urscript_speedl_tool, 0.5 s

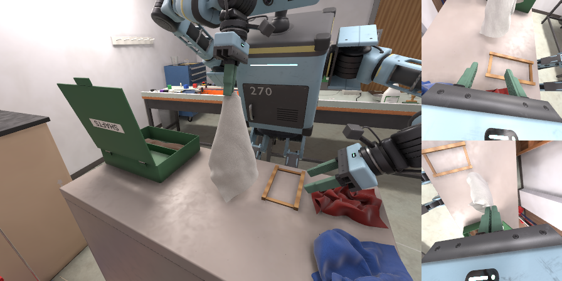R 40 103 494, -13 97 -22, -46 -25 -85, 2. L 238 310 389, -67 64 38, 49 0 87, 60. Base. Camera 420, -2 44 90, 100 5 0

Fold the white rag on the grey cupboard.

speedl(in_tool([0.000, 0.000, 0.000, 0.00, 0.00, 0.00]), a=5) # right
rq_move(249) # right
speedl(in_tool([0.000, 0.000, 0.000, 0.00, 0.00, 0.00]), a=5) # left
rq_move(116) # left
set_base([0.000, 0.000, 0.000])
